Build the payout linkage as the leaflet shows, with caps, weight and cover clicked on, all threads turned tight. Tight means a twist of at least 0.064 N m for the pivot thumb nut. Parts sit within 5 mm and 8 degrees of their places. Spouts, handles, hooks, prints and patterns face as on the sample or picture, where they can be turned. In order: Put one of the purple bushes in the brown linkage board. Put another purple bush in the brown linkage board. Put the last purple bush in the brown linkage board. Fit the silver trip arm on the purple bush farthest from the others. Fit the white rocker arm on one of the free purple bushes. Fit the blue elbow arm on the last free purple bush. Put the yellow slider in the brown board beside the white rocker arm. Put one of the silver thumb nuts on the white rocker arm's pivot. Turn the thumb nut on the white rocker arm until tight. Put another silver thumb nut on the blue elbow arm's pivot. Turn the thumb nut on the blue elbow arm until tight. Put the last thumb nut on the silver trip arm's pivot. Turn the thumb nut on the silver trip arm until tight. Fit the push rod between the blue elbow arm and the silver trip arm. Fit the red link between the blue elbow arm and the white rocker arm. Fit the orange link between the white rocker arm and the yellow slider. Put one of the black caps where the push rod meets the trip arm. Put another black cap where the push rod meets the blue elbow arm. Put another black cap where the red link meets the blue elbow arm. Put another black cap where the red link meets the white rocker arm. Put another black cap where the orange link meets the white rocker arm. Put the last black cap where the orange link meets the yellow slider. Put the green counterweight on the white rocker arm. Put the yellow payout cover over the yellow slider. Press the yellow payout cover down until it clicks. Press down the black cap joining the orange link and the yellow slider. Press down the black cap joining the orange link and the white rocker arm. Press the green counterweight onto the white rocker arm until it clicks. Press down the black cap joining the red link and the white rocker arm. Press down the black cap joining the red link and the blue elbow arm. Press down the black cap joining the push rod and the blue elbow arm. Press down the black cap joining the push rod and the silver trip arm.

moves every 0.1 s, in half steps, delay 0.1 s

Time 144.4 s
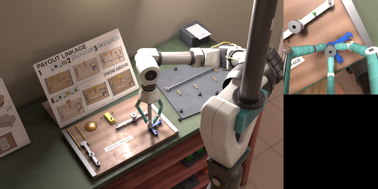C545 R493834552500600499587500450019t500485699i513508699m486509699e574776584

R501498496501656499500e504500501
R500498494500656500500e506502500
R500498494500656500500e504498501
R500498494500648500500e504502498
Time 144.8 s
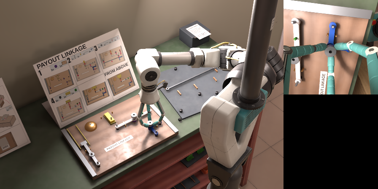C545 R493834552500600500516500401019t500485699i513507699m486509699e574776584

R500498494500608500500
hold
Rt499508498i487495496m515491494
hold
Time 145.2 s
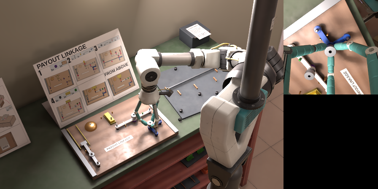C545 R493834551499600500451500413019t500484699i513507699m486509699e574777583

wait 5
R501500499
hold
hold
Rt499506498i490497497m511494496
Rt500502499i497499499m504498499
Rt500499500i501500500m499500500
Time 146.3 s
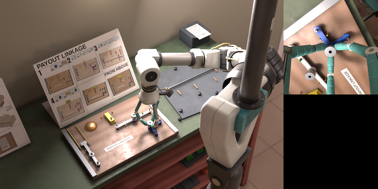C545 R493834551499600500449500414019t500484699i513508699m485509699e575777583

Rt500498500i501500500m499500500
Rt500498500i501501500m499501500
R500498497t500498500i502501500m499501500
Rm499501500
hold
R500498497500492500500t500499500i502501500
R497498497500452500500
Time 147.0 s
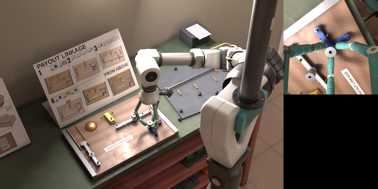C545 R493834552499600500449500414026t500481699i516509700m482510699e575777583

R497498497501404501500i502501500
R497496497501366501500
R499496499501350501500t500499501
R500496497500346500500
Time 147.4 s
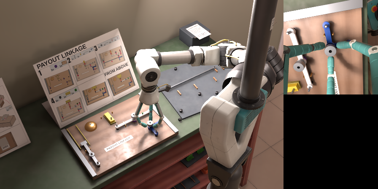C545 R492834551499600500499500400028t500480699i518510700m482510699e574774585

R500498497500344500500
R500498497500344500500
R500498497500344500500
R499498499500344500500
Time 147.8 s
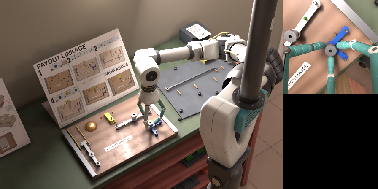C545 R492834551499600499577500436029t500479700i518510700m482510699e573768589

R500498497500344500500
R500498497500344500500
R500498497500344500500
R500498497500344500500
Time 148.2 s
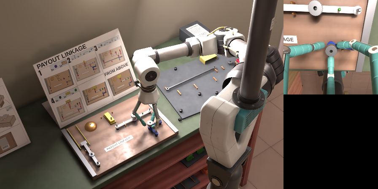C545 R492834551500600499598500519029t500479700i518510700m482510699e572762592

R500498497500344500500
R500496497500344500500
R500496497499344501500
R500498497500344500500
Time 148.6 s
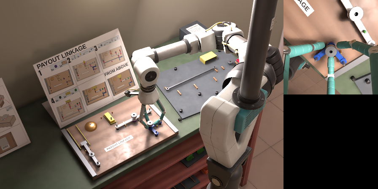C545 R492834552501600500557500582029t500479700i518510700m482510699e570757593

R500498497500346500500
R500498497500346500500
R501498496500344500500
R500498497500344500500
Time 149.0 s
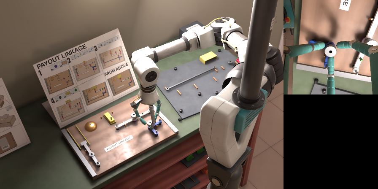C545 R492834552501600500473500596029t500479700i518510700m482510699e568753595

R501498496500344500500
R500498497500344500500
R500498497500352500500t500504500i497499500m502499500
R500496497500392500500t500506500i495498500m504498500
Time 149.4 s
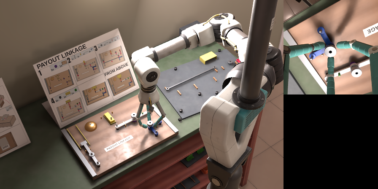C545 R492834552500600501405500530029t500479700i518510700m482510699e567748596

Rt500506500i495498500m504498500
Rt500501499i496497500m504497500
Rt500500499i495497500m499500500
Rt500507498i495497498m505497498
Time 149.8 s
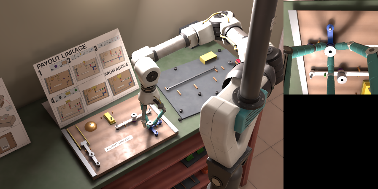C545 R492834551500600500400500494021t500483700i514509700m485509700e567746596

R501498499t500512497i491495496m510494496
Ri491494496m511494496
R499498499500508500500
R499498499501548499500t500509498i491493496m509493497
R500498497501596499500
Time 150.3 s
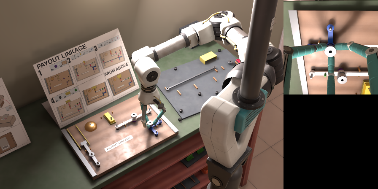C545 R492834551500600500400500494019t500484700i513508700m486509699e567746596

R500498497500634500500
R500498497500650500500
R501498499500654500500t500511496i489493495m510492496
R500498497500656500500i488492495m511491495
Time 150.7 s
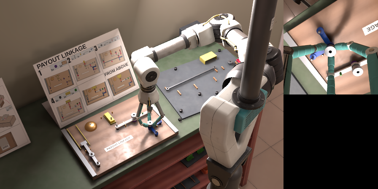C545 R492834552501600500416500554019t500484700i513508699m486509699e568749596

R500498497500656500500t500512496i486491494m513490495
R500498497500656500500
R501498496501656499500
R501498496501656499500
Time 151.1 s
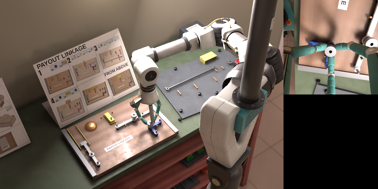C545 R492834552501600499489501599018t500485699i513508699m486509699e569754594

R501498496501656499500
R501498496501656501500
R501498496501656501500
R501498496500656500500
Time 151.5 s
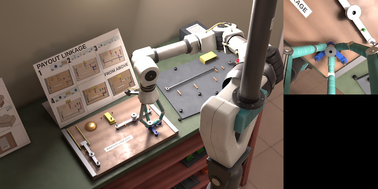C545 R492834552501600499570500572018t500485699i513508699m487509699e571758593

R501498496500656500500e511524491
R500498494500656500500
R500498494501656499500m511489495
R500498494500656500500
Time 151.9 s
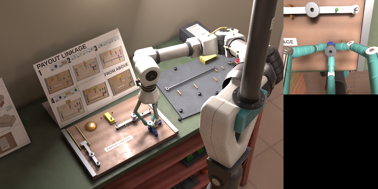C545 R492834552500600499600500492018t500485699i513508699m487509699e572763591

R498498496500656500500
R498498496500656500500
R498498496500656500500
R498498496500656500500
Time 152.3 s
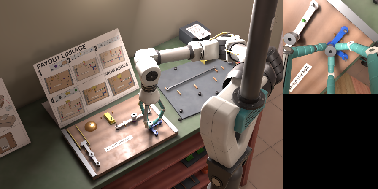C545 R493834552499600499557500418018t500484700i513508699m486509699e573768589

R498498496500656500500
R498498496501648499500
R498498496501606499500
R497498497500558500500
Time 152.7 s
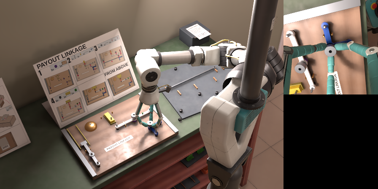C545 R493834552499600500483500401018t500484700i513508699m486508699e574775585

hold
R499498499500506500500
hold
hold
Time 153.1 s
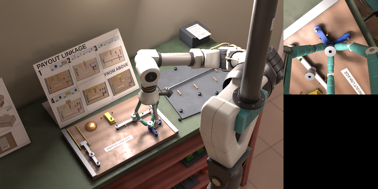C545 R492834551499600500449500414018t500484700i513508699m486508699e574777583

hold
Rt500506499i493495498m506495498
Rt500499500i500500501m501500500
Ri501500500m499500500
Rt500499500i501501500m498501500
Rt500498500i501501499m498501500
Rt500498500i502501499m497501500
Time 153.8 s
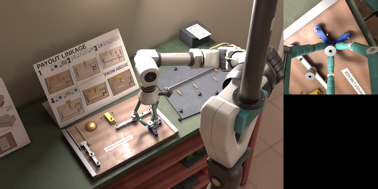C545 R492834552500600500449500414024t500481700i515509700m484510699e574777583

Rt500498500m498501500
hold
R501498496500474500500
R501498496500426500500i501500501
R500498497500382500500
R501498499500356500500
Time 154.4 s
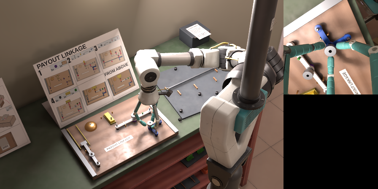C545 R492834551500600500461500408028t500480700i517510699m482510699e574776584

R500498497500348500500
R501498499500344500500
R500498497499344501500
R500498497499344501500
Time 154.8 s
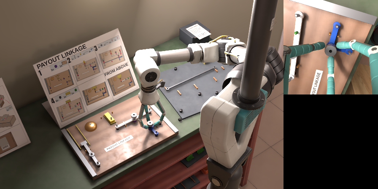C545 R492835552500600500541500409028t500480700i518510700m482510699e573770588

R500498497500344500500
R500498497500344500500
R500496497500344500500
R500496497500344500500
